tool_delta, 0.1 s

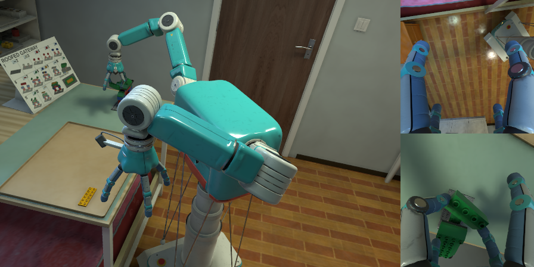R -336 757 1503, 0 100 0, -85 0 53, 57, tips 0 -39 123, 75 0 122, 0 31 122, -75 0 122. L -72 522 530, 0 100 -1, -47 0 88, 126, tips 0 73 123, 73 0 123, 0 -73 123, -73 0 123. Base. Camera 1702, 8 55 83, 99 -14 0

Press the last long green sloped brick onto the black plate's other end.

R440525495500499485485t500532487i500500500m500459475r500500500 L500500500 B500500500
